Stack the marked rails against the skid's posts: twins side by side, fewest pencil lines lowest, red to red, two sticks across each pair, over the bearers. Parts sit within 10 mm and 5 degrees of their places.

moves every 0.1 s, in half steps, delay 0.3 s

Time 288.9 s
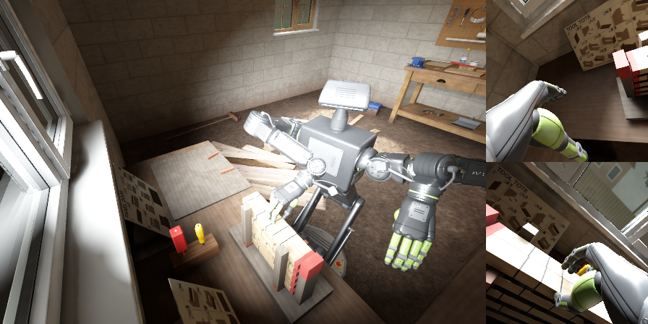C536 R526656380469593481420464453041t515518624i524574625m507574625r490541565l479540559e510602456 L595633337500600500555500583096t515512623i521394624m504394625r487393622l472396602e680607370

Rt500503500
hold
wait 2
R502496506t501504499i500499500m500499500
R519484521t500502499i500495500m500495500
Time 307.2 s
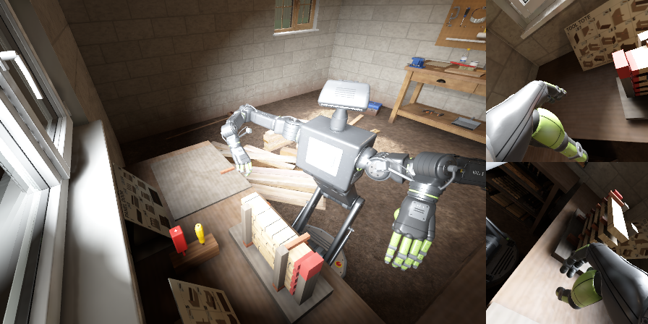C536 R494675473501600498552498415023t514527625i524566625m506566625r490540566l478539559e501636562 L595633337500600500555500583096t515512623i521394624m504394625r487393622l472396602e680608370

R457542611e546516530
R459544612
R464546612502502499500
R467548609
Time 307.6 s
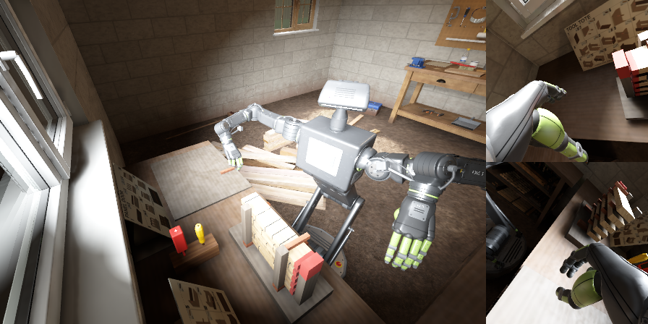C536 R482684497500600498552498415023t514527625i524566625m506566625r490540566l478539559e514640573 L595633337500600500555500583096t515512623i521394624m504394625r487393622l472396602e680608370

R469552599
R476552582
R485544546
R492532518
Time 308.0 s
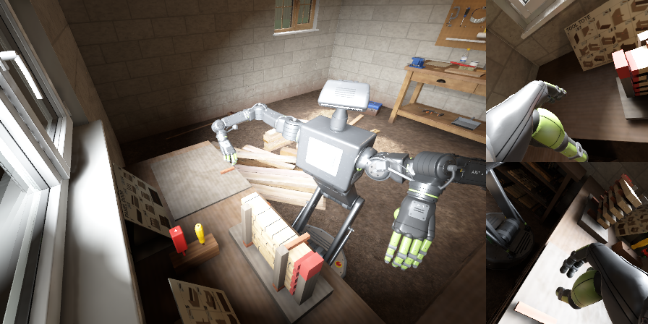C536 R473696524501600498551498414023t514527625i524566625m506566625r490540566l478539559e522641578 L595633338500600500555500583096t515512623i521394624m504394625r487393622l472396602e680608370

R497516503501500502500
hold
hold
hold
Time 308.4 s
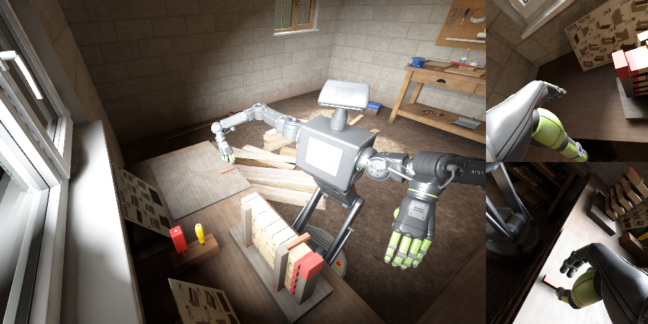C536 R470704533500600498551498414023t514527625i524566625m506566625r490540566l478539559e521641577 L595632338500600500555500583096t515512623i521394624m504394625r487393622l472396602e680608370

hold
hold
R500498496
R500498494
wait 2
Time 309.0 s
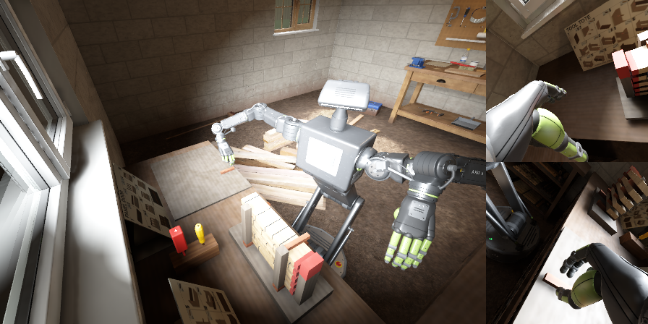C536 R470705533500600498551499414023t514527625i524566625m506566625r490540566l478539559e521641577 L595633338500600500555500583096t515512623i521394624m504394625r487393622l472396602e680608370

hold
R505512496e500506500
R511524494500498500500e497508499
R509528496
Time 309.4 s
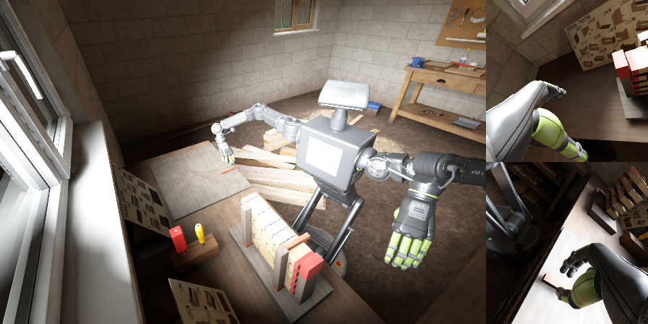C536 R470705532500600498551499414023t514527625i524566625m506566625r490540566l478539559e521641577 L595633338500600500555500583096t515512623i521394624m504394625r487393622l472396602e680608370

R505526496500498500500
R501526497
R499522498
R500516500
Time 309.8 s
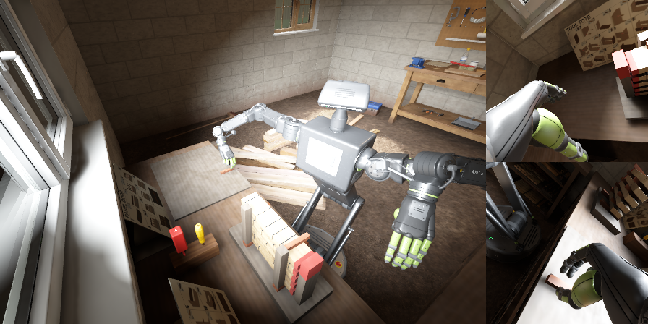C536 R471710532500600498552499415023t514527625i524566625m506566625r490540566l478539559e521642577 L595632338500600500555500583096t515512623i521394624m504394625r487393622l472396602e680608370

R500512500
R502506499
hold
hold
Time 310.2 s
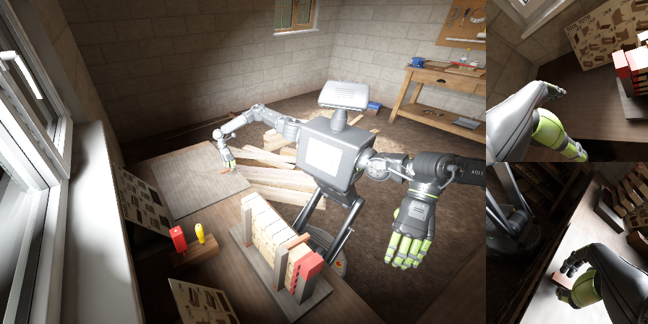C536 R471715531500600498552499415023t514527625i524566625m506566625r490540566l478539559e519641576 L595633338500600500555500583096t515512623i521394624m504394625r487393622l472396602e680608370

hold
Rt501506500i500496501m500496501
R500500500
Rt500506500i500495500m500495500
Rt500505500i500494500m500494500
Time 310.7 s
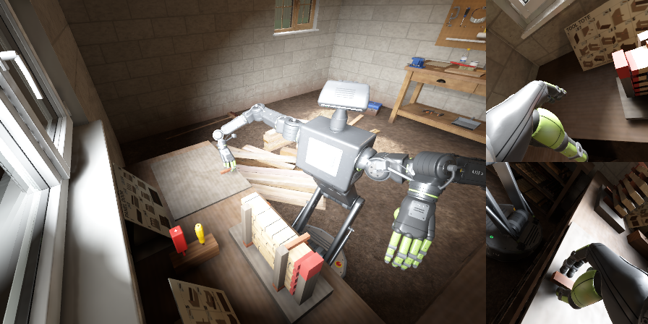C536 R471715531500600498552499415023t515527625i524566625m506566625r490540566l478539559e519641576 L595633338500600500555500583096t515512623i521394624m504394625r487393622l472396602e680608370

Rt500505499i499496499m500497499r500500499
Rt501511496i499494498m499495498r500500497l501500498
Rt502516494i498493497m499494496
R499494498t502514495r500500497l501501497
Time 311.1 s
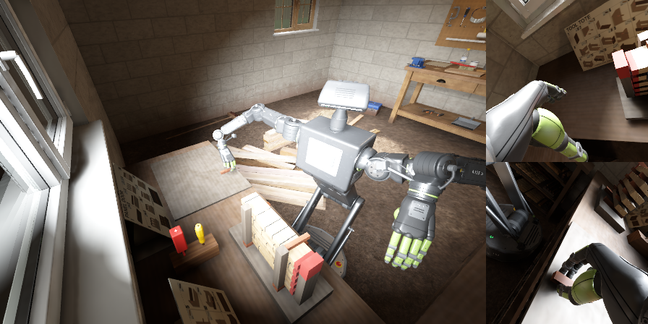C536 R471715532500600498552499415013t515532625i524560626m507560626r490540566l478539559e519641576 L595633338500600500555500583096t515512623i521394624m504394625r487393622l472396602e680608370

R499468498t502515495r500500497
R500438496i499492497l501500498
R504420483r500500497l500500498
R510414464r500500497l500500498
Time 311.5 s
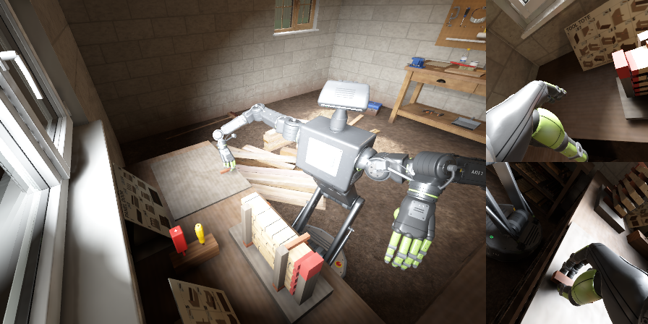C536 R471713531500600498552498415011t515534624i524560626m506560625r490540562l479540556e520641577 L595633338500600500555500583096t515512623i521394624m504394625r487393622l472396602e680608370

R518418435
R524426412r500501497l500501498e489502494
R526428400e475506486
R525428398
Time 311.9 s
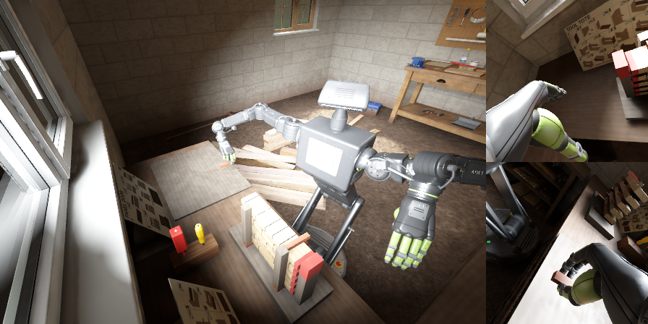C536 R473697526500600498552499415011t515534624i524560625m506560625r491540560l479540554e522641578 L595632338500600500555500583096t515512623i521394624m504394625r487393622l472396602e680608370

R530434399t501515495r499501499l500501498
R536434397
R540438397
R543442398r500501499
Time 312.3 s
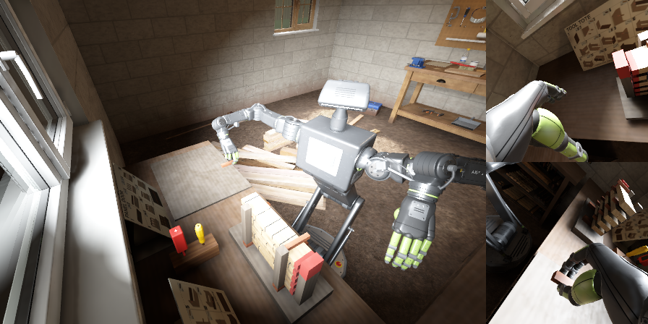C536 R479682505500600499552499415011t515534624i524560625m506560625r491541557l479541552e518641575 L595633337500600500555500583096t515512623i521394624m504394625r487393622l472396602e680608370

R546444397
R547446399
R550450400
R553452398
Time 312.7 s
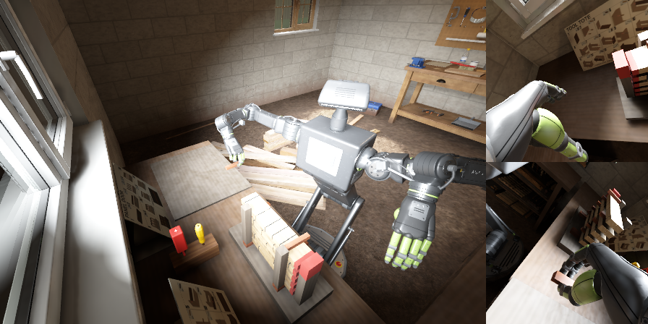C536 R488669483500600499553499415011t515534624i524560625m506561625r490542556l478542551e507638568 L595633337500600500555500583096t515512623i521394624m504394625r487393622l472396602e680608370

R554454396500500500500e444460414
R554458396e450454408
R554464396e457456405
R556468393e465454396
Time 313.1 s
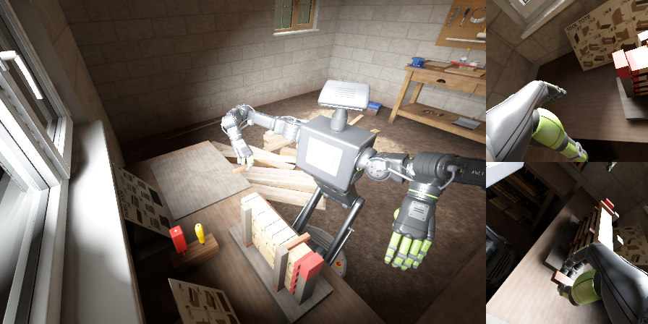C536 R499659461500600499553499415011t515534624i524560625m506561625r490542556l478542551e494632554 L595633337500600500555500583096t515512623i521394624m504394625r487393622l472396602e680607370

R556474393
R556480393
R553486398
R548492407e502468399
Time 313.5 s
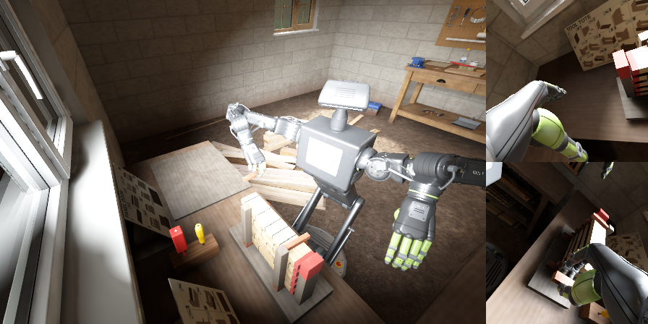C536 R513651435500600500553500415011t514534624i524560625m506561625r490542556l478542551e483620525 L595633337500600500555500583096t515512623i521394624m504394625r487393622l472396602e680607370

R536496431
R522498457
R508498482
hold
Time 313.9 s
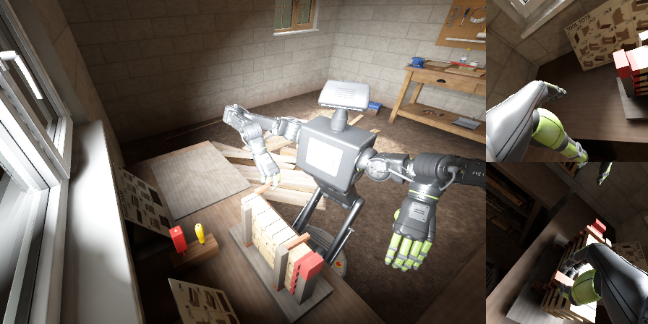C536 R523649416501600500553500415011t514534624i524560625m506561625r490542556l478542551e483614507 L595633337500600500555500583096t515512623i521394624m504394625r487393622l472396602e680608370

hold
hold
R501498502t503515495r500501500
hold
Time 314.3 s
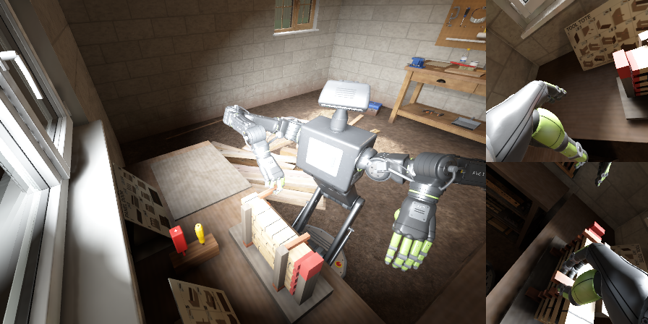C536 R525649412501600499553499415011t514534624i524560625m506561625r490542556l478542551e483613501 L595633337500600500555500583096t515512623i521394624m504394625r487393622l472396602e680607370

R492500497500502500500
R478504487500504500500
R468508478500504500500
R464514473500504500500
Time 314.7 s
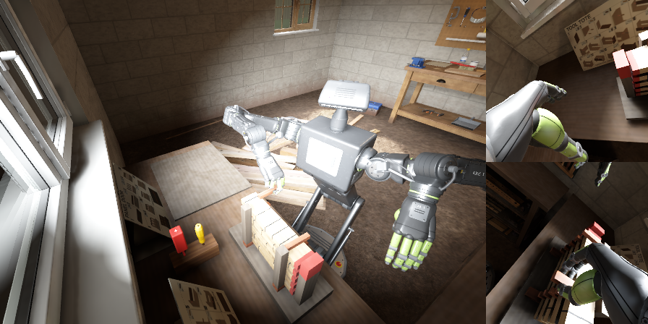C536 R525649411501600499553499415011t515534624i524560625m506561625r490543556l478542551e483613501 L595633337500600500555500583096t515512623i521394624m504394625r487393622l472396602e680608370

R470516477499504503500
R482518487
R492516497e499502498
R498516501
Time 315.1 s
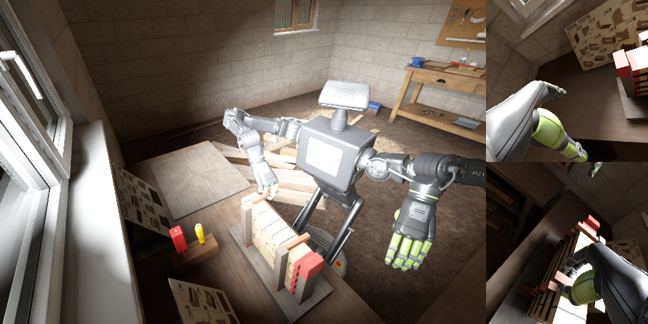C536 R518651406501600500550499413011t515534624i524560625m506561625r490543556l478542551e483615498 L595633337500600500555500583096t515512623i521394624m504394625r487393622l472396602e680608370

R501512504
hold
hold
hold
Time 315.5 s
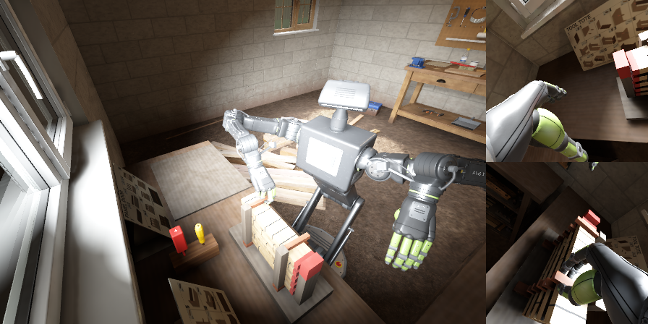C536 R516655404500600499549499413011t515534624i524560625m506561625r490543556l478542551e483616497 L595633337500600500555500583096t515512623i521394624m504394625r487393622l472396602e680608370

R499500503t501508498i499496499m500497499
Rt499500500i500500501m500499500
Rt500498500i500502500m500502500
Rt500496500i500504500m500504500
Ri500504499m500504500
hold
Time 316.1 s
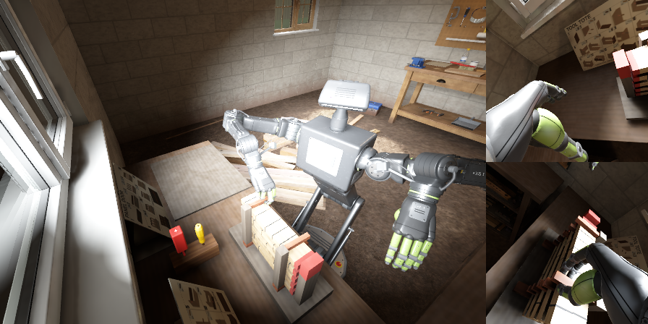C536 R516655404500600499549499413014t515532624i524561626m506561625r490543556l478542551e483616497 L595633337500600500555500583096t515512623i521394624m504394625r487393622l472396602e680608370

Rt500497500m500501500r500499501l500500501
hold
R500496506r500500501
R501496508
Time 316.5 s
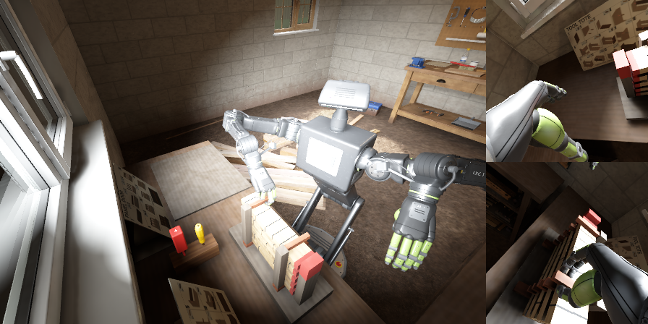C536 R516656404500600499549499413020t515530624i524565625m506565625r490543556l478542551e483616497 L595633337500600500555500583096t515512623i521394624m504394625r487393622l472396602e680608370

Rr500500503l501498502
Rm500501500r500500504l500499503
Rr500498506l501497504
Rr500499504l500499505
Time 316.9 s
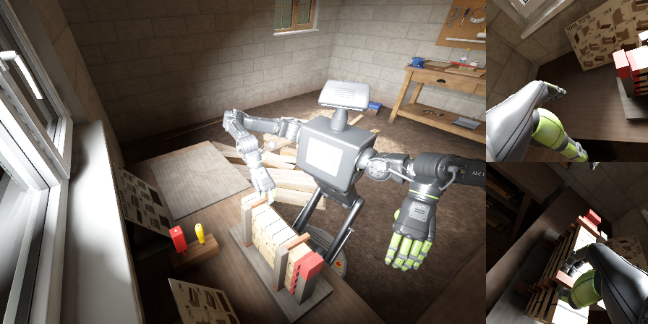C536 R516655405500600499549499413022t515528624i524565625m506565625r490543558l478541552e483616497 L595633337500600500555500583096t515512623i521394624m504394625r487393622l472396602e680608370

R499494503t500492500i500508500m500508500
R501474504t500486500i500514500m500514500r500500502l500501503
R504454509l501500502
R513454529
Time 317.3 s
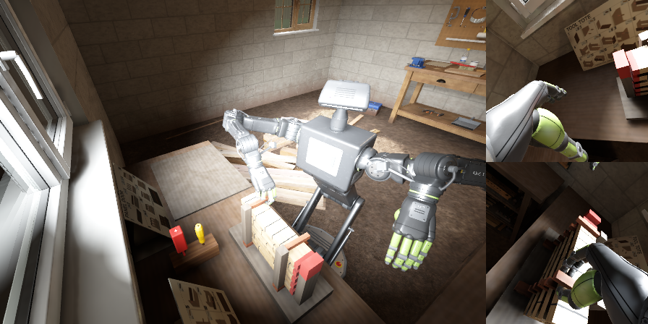C536 R516655405500600499549499413023t515528624i524565625m506566625r490541563l478539557e483616497 L595633337500600500555500583096t515512623i521394624m504394625r487393622l472396602e680608370

R526466552r500499501
R538472578499500498500e503482563
R546472594r500499501
R550474597
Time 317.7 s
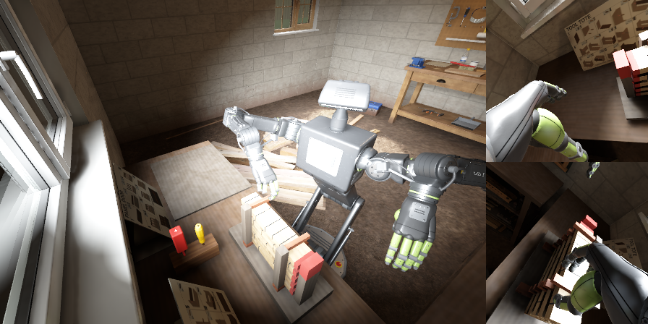C536 R518648409500600499549499413049t515515624i524579625m506579625r490541565l479539559e483614499 L595633337500600500555500583096t515512623i521394624m504394625r487393622l472396602e680608370

R546478587
R533484564502500499500
R520488542
R510494520
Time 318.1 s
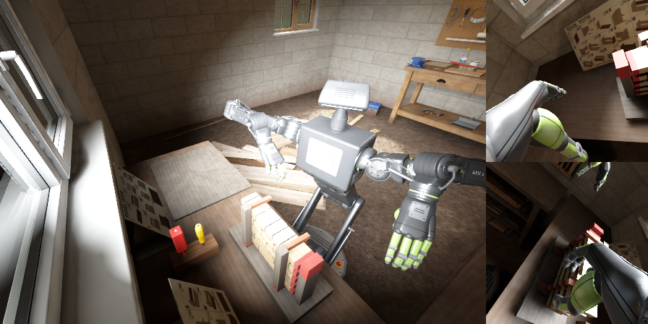C536 R528642428500600498549499413050t515514624i524579625m506580625r490540566l479539560e484611514 L595633337500600500555500583096t515512623i521394624m504394625r487393622l472396602e680608370

hold
hold
hold
hold
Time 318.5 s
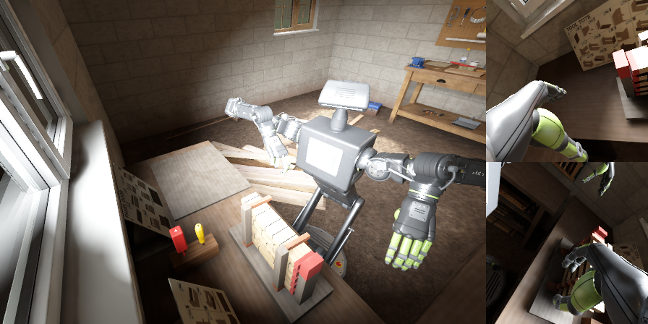C536 R532641435500600499549499413051t515514624i524579625m506580625r490540566l479539560e485611521 L595633337500600500555500583096t515512623i521394624m504394625r487393622l472396602e680608370

hold
hold
hold
hold
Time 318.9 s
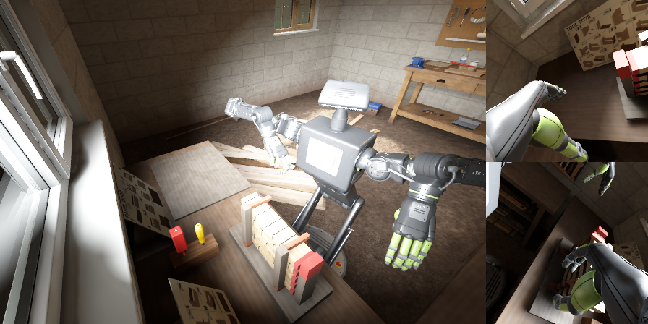C536 R532641435500600499549499413051t515514624i524579625m506580625r490540566l479539560e485611520 L595633337500600500555500583096t515512623i521394624m504394625r487393622l472396602e680608370

hold
hold
hold
hold
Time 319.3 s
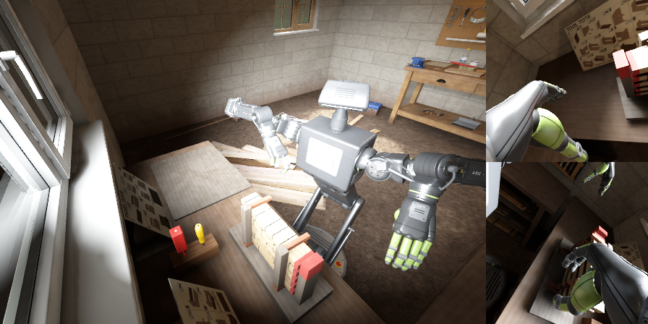C536 R532641435500600499549499413051t515514624i524579625m506580625r490540566l479539560e485611520 L595633337500600500555500583096t515512623i521394624m504394625r487393622l472396602e680608370

done
